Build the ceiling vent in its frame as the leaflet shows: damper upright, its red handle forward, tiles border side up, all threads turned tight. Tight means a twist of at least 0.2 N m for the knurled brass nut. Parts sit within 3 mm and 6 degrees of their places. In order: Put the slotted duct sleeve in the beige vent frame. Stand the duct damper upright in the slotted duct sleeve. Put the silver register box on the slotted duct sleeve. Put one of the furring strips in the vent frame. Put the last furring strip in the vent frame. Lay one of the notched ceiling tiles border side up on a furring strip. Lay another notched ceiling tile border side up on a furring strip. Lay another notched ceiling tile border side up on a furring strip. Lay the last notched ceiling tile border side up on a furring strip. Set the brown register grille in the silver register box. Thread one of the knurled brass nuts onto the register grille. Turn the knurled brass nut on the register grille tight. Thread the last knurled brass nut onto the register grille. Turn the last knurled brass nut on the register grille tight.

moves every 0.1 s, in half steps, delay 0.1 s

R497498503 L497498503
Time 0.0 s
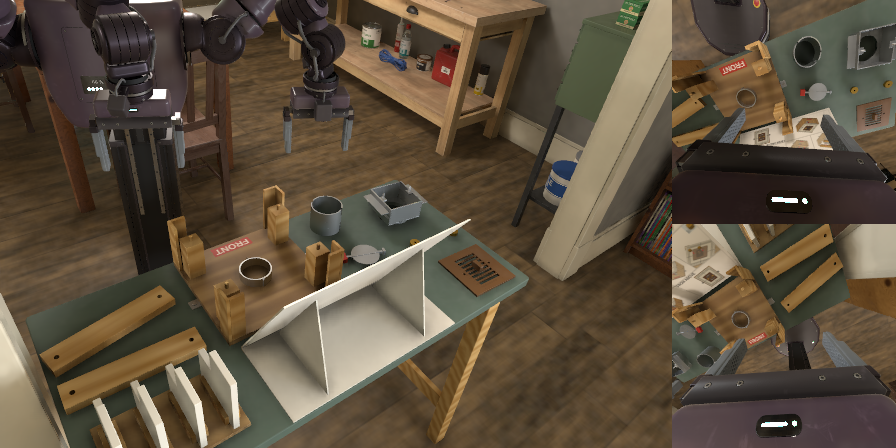C539 R428625434500600500402500479110e357537478 L501639481500600500598500521110e495552555

R497500503
Re506498495 L498500501e505496493
Re506492492 Le508490494
Re507486489 L497500503e512486493
Re508482488 Le514484491
Re510480487 Le515480490
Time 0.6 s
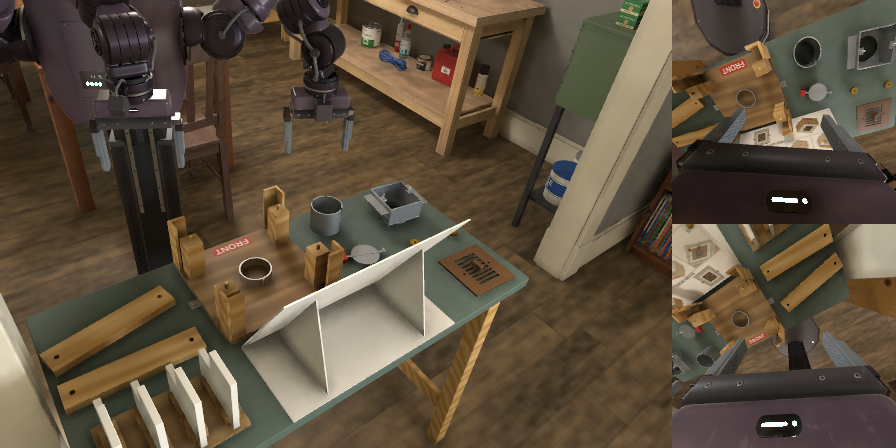C539 R428625434500600500402500479110e358534477 L501639481500600500598500521110e497549555

Re511478485 Le515478487
Re510476484 Le517476486
Re512474483 Le517476486
Re513474484 Le517474486
Re513476484 Le516474484
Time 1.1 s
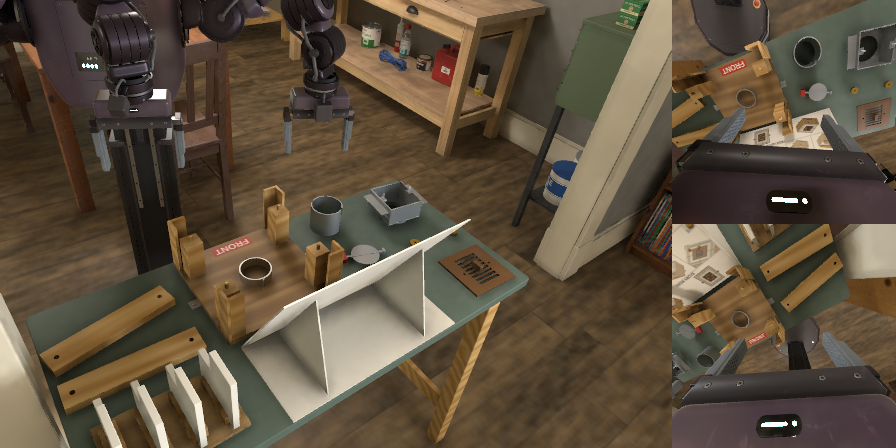C539 R428625434500600500402500479110e359528474 L501639481500600500598500521110e500544553

Re513476484 Le516476484
Re514476483 Le517478483
Re514480486 Le516480484
Re513484487 Le513482487
Re509486490 L497496503e511486488
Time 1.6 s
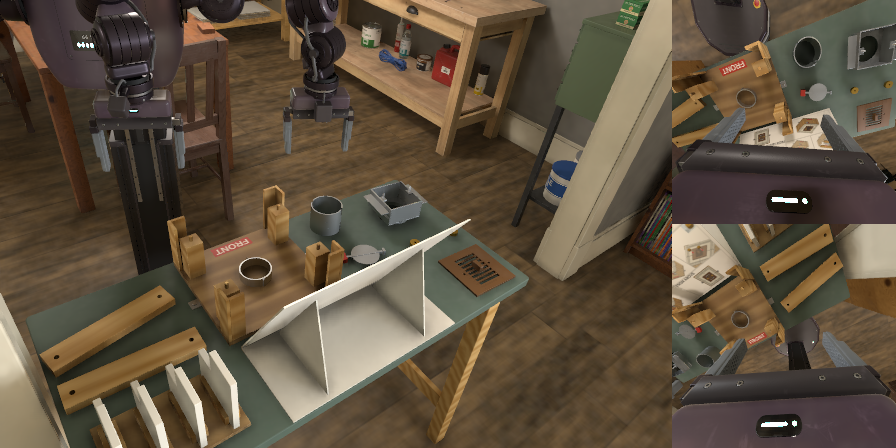C539 R428625434500600500402500479110e363520469 L501639481500600500598500521110e504536549

Le508490491
R497496503
hold
hold
hold
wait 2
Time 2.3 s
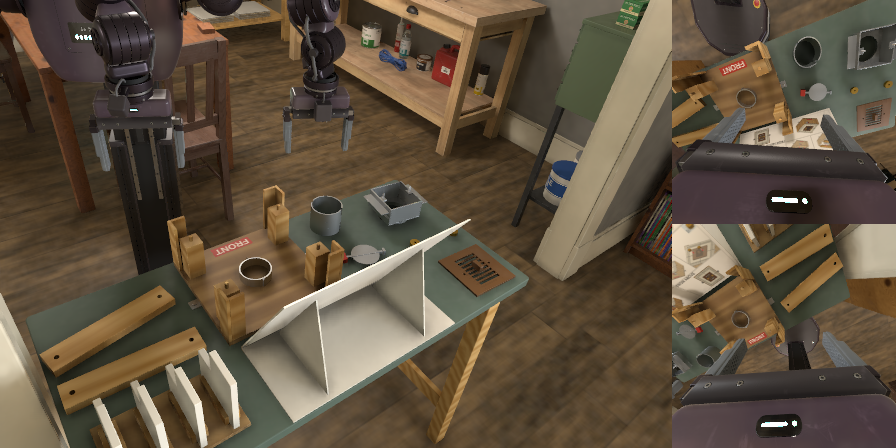C539 R428625434500600500402500479110e363518468 L501639481500600500598500521110e505535548

hold
L498500504498498501500
L497504505497498503500e511512507
L495508507497498503500e515522508
L494512508497496505500e513528510
L489516506496496508500e515536518
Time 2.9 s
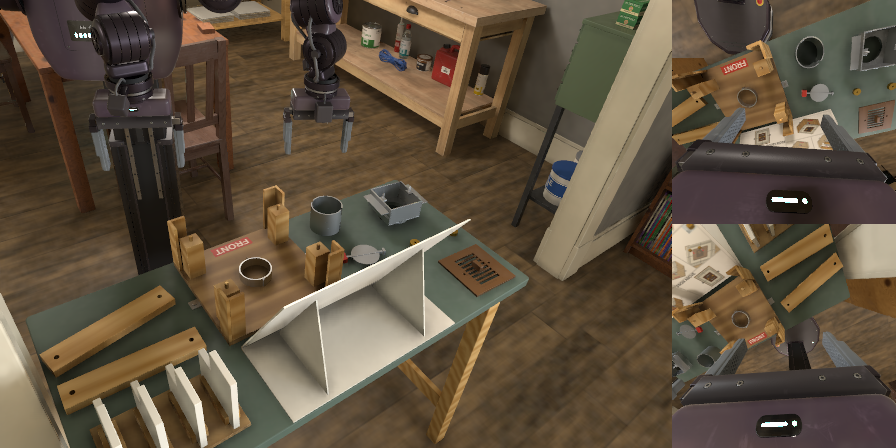C539 R428625434500600500402500479110e363518468 L501641482497600498597504523110e507538551

L485518504495498509500e517542517
L480522504495498509500e517546514
L473526502495500509500e519552513
L466530500496502511500e520558509
L459530495495504512500e518562500
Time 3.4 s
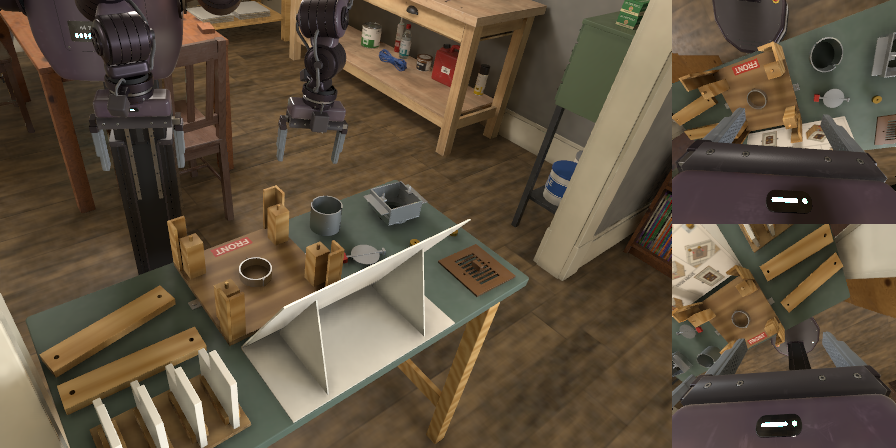C539 R428625434500600500402500479110e363518468 L495648482487599493596515524110e512551556

L453530490495508512500e519564495
L446530488496512511500e520566486
L440528485496514511500e518564477
L436526483496518508500e517560467
L437522480497522505500e517552458
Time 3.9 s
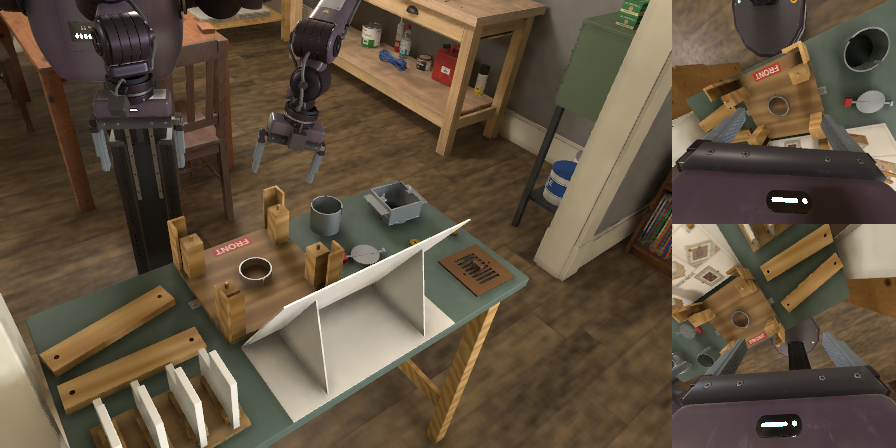C539 R428625434500600500402500479110e363518468 L480657478475597492596526511110e516568552

L438520481497524505500e514546452
L440516485497526503500e510542450
L446512485496528498500e509536445
Re506502498 L453510487498530494500e504522439
R497500503 L463508489498530491500e506508438
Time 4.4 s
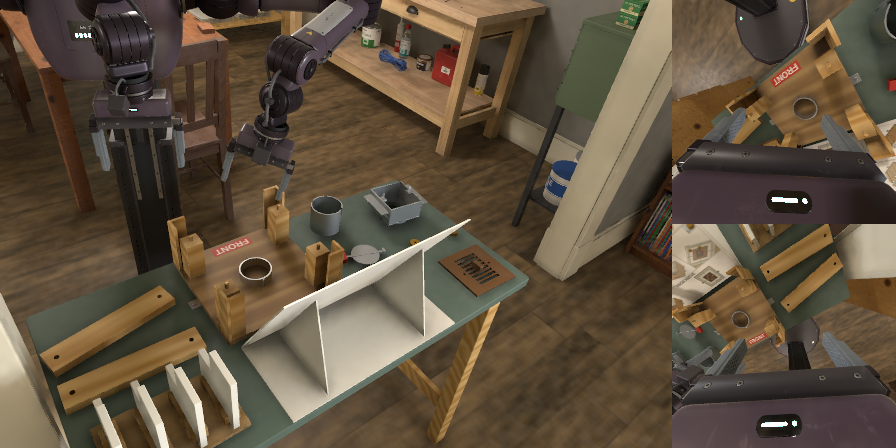C539 R428625434500600500402500479110e363517468 L466662473473596496596526487110e519578538

L468506490497532487500e502500431
L480504491498530486500e499496436
L489502493498526486500e498490447
L496500495498524486500e497482453
L502500496497522484500e495480457
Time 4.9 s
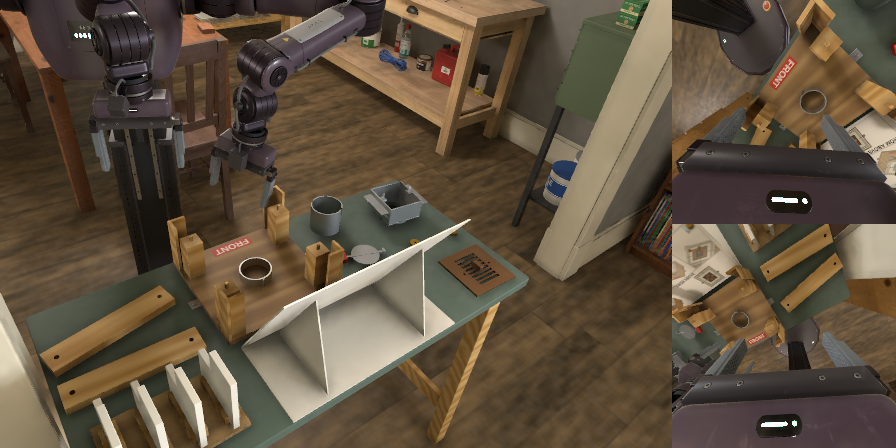C539 R428625434500600500402500479110e363518468 L461663470485599500591514460110e519576522

Re505504496 L507498496497518484500e494480461
L509496498498516486500e492482468
L509496498500514487500e493486472
L509496498499510490500e493486480
L506496498499506493500e496488485
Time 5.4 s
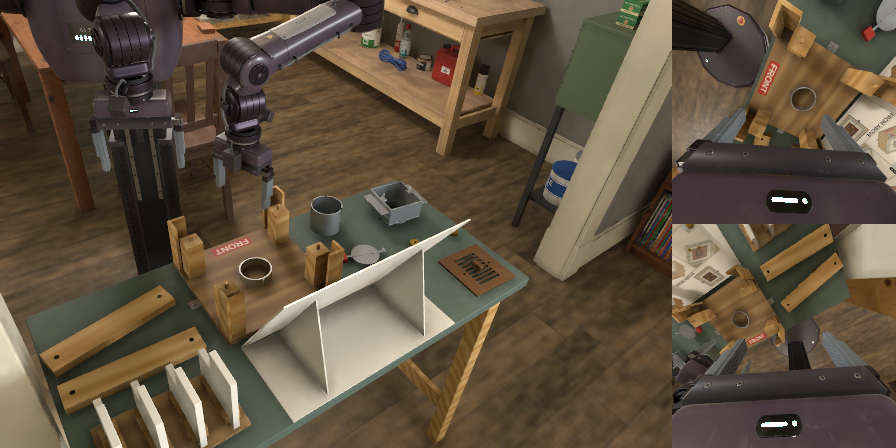C539 R428625434500600500402500479110e363518469 L464663469498600500585502447110e517571515

L503498500
hold
hold
hold
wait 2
L494496502
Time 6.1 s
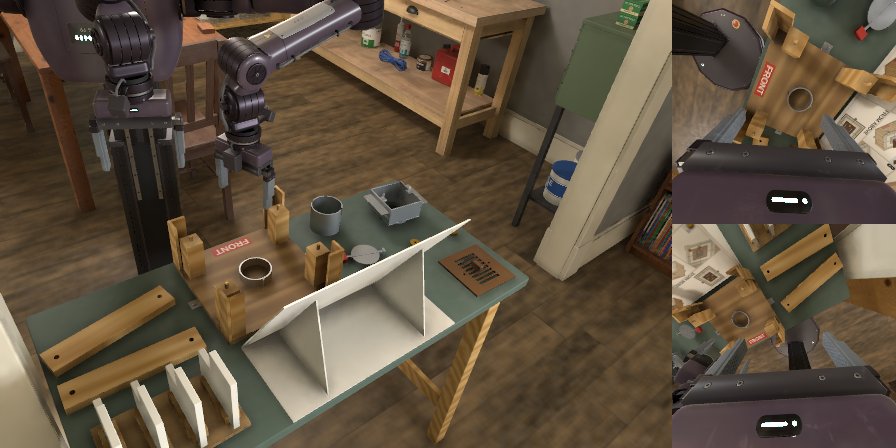C539 R428625434500600500402500479110e363518468 L465663468499600500584501446110e517571514

hold
hold
L497498503
Re503502487
Re495508475
Re490516469
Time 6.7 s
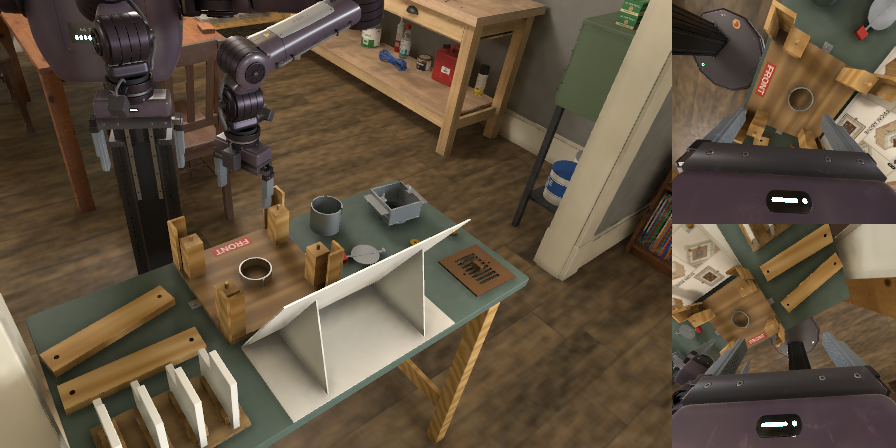C539 R428625434500600500402500479110e363518468 L464662469499600500584501446110e517570514

Re489522468
Re494518474
hold
hold
hold
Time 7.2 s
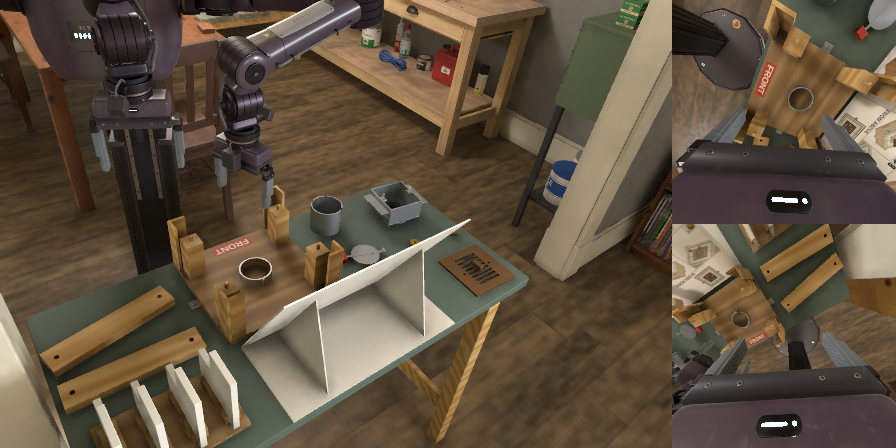C539 R428625434500600500402500479110e360521461 L464662468499600500584501446110e517570514

B500502500
B502508502
B504518504
L503500500500502500500 B506529506
B508539507
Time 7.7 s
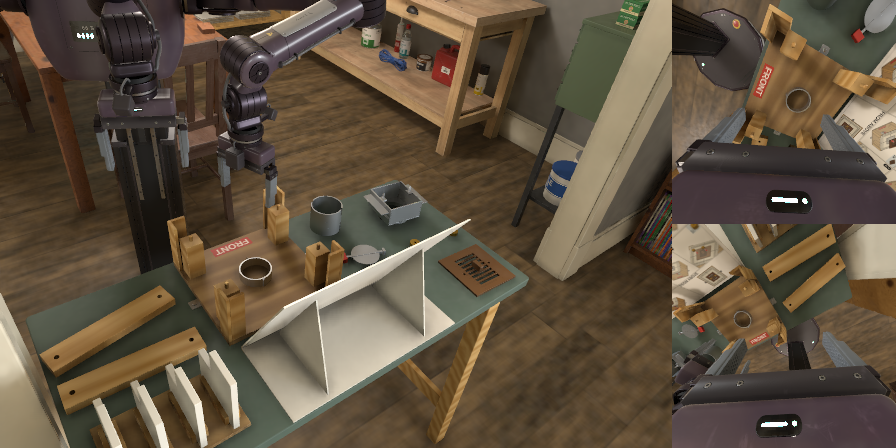C539 R433625434500600500402500478110e369521461 L469662469500600500585500447110e525570515

B509545509
B510549510
B510550510
B510549509
B509545509
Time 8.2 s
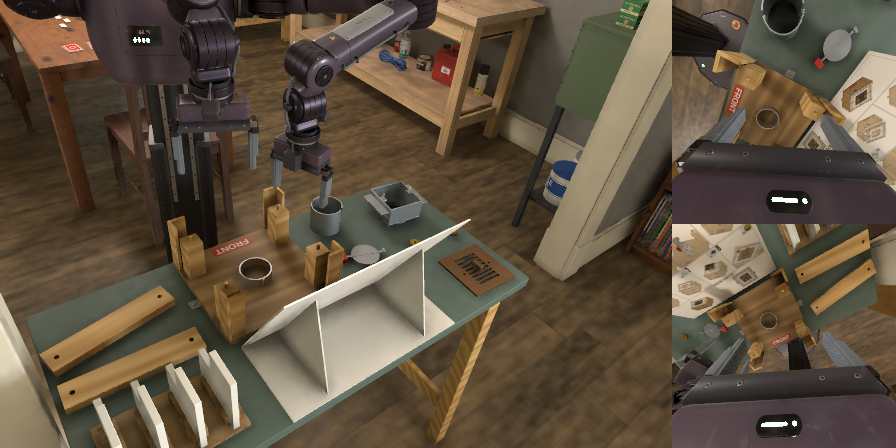C539 R465625437499600500403499474110e399521461 L500663473499600500586501449110e553570521

B508539508
B506531506
B505521504
B502511502
hold
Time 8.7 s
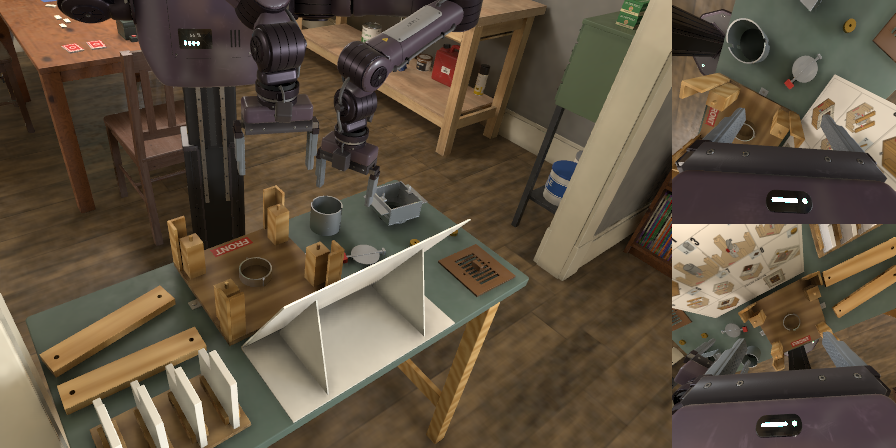C539 R485625439499600500404499472110e415521461 L519663476499600500587501451110e568570523

hold
L497498502
hold
hold
hold
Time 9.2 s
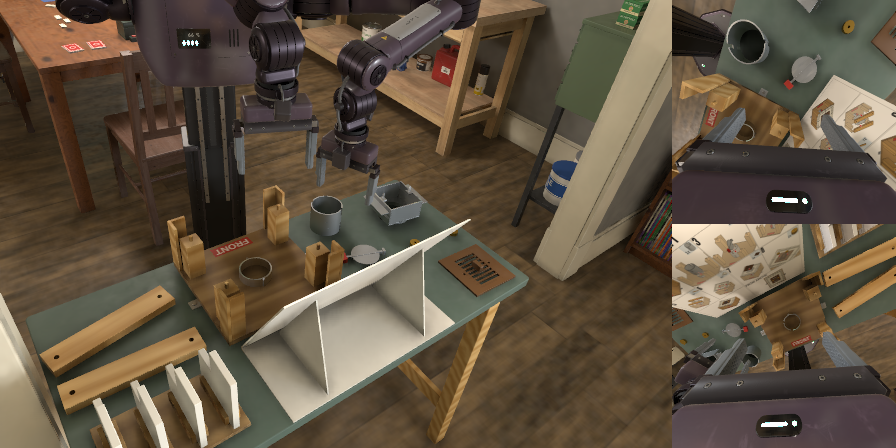C539 R484625439500600500404500472110e415521462 L518662476500600500587501451110e568570524

hold
hold
R494498502
E490500
E465500
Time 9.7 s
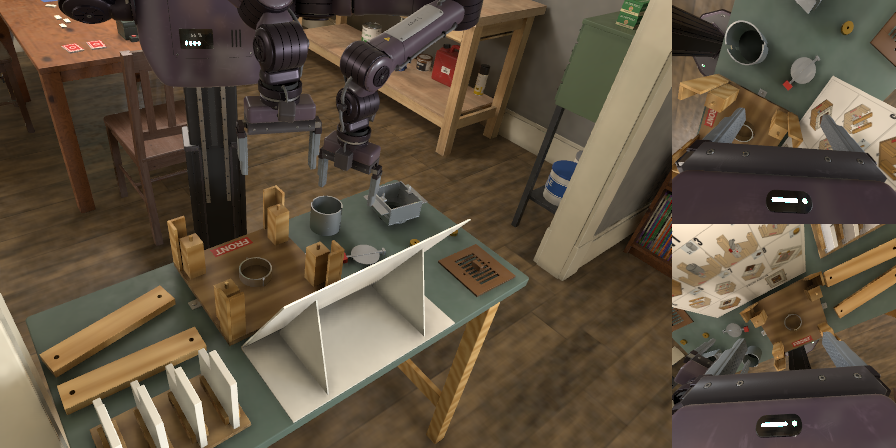C539 R485625439500600500404500472110e415521462 L519662476499600500587501451110e568570524

E433500
E410500
E405500
E422500
E453500
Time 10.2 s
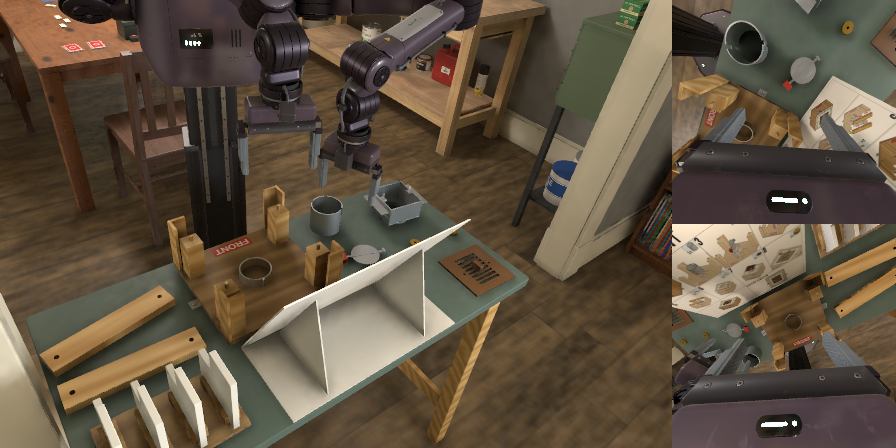C539 R485625439500600500404500472110e416521462 L519662476499600500587501451110e569570524

hold
hold
hold
hold
hold
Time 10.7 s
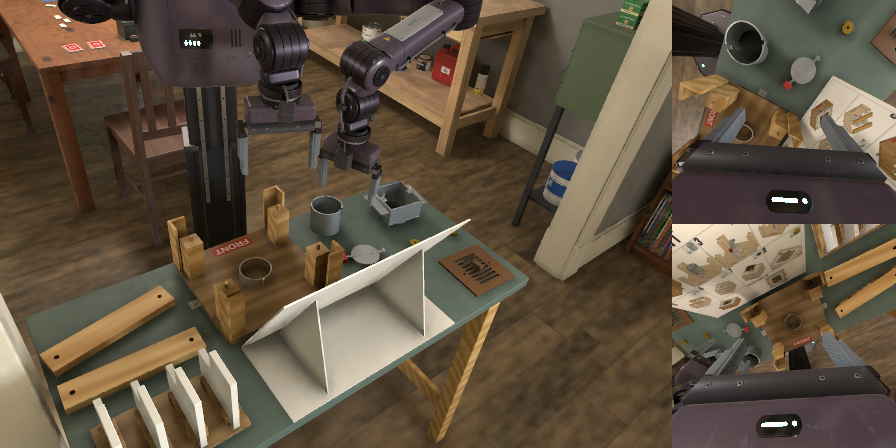C539 R485625439500600500404500472110e416521462 L519662476499600500587501451110e569570524

hold
L496506509500510500490
L492514521500522500500
L489528537500542500500
L486540553498560499500
L481548564498574499500
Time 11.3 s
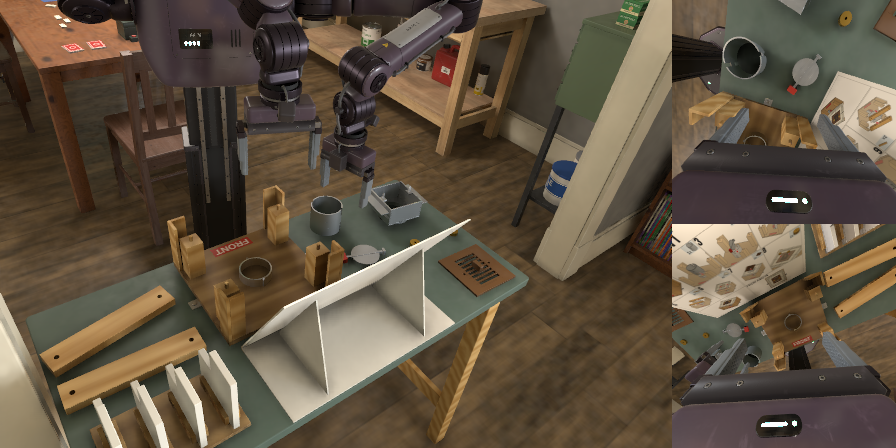C539 R485625439500600500404500472110e416521462 L518667482499600500573501432100e569571526

L480554570500582500500
L481554568500584500500
L480550566500580500500e503534532
L484544559498570499500
L485538550498560499500
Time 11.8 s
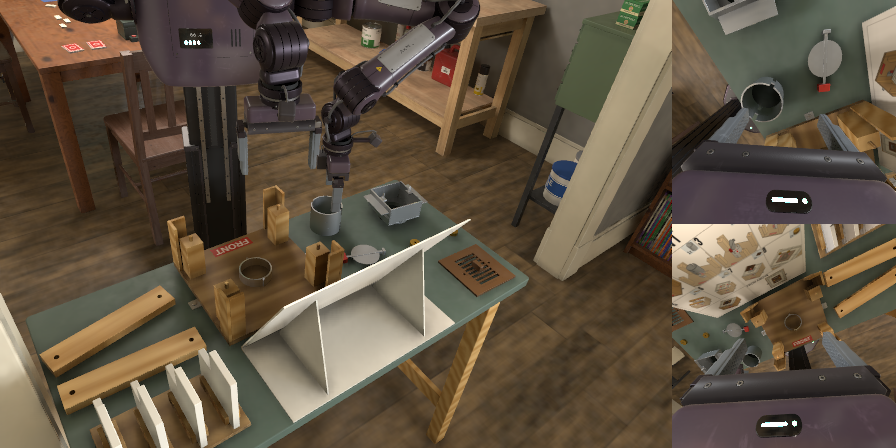C539 R485625439500600500404500472110e416521462 L513682500500600500506500400100e570579533

L488530541500548500500e498516519
L490522531500536500500e499512517
L493514519500524500500e500508513
L495508511500514500500e501504507
L497504507500506500500e501500503
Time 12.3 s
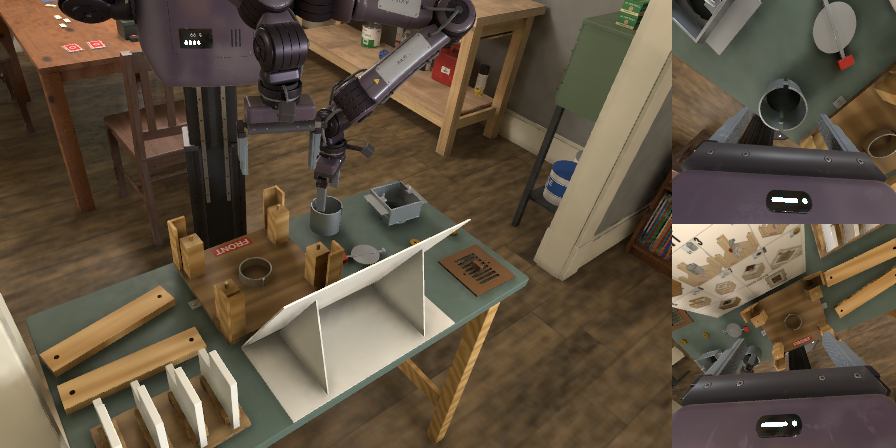C539 R485625439500600500404500472110e416521462 L510689509500600500469500405100e569584539

hold
hold
hold
L499514502
L500532500e498516495
L497544501
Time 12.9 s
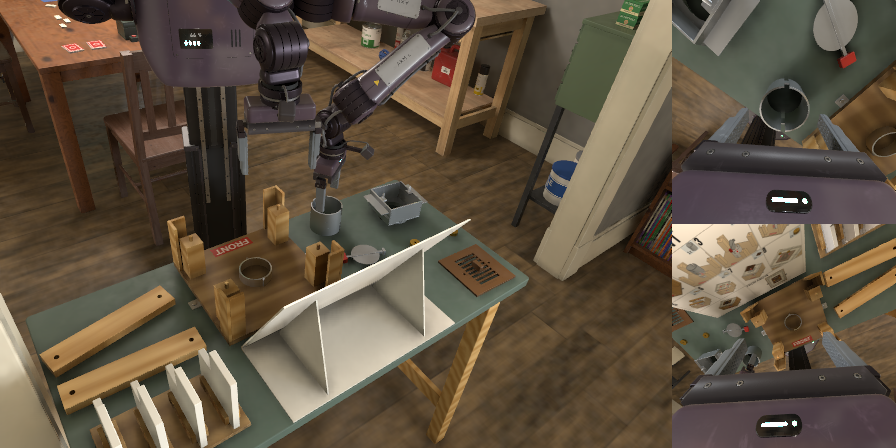C539 R485625439500600500404500472110e416521462 L511692509500600500468500405100e569585538

L497546501
L498536499
L497524501
hold
hold
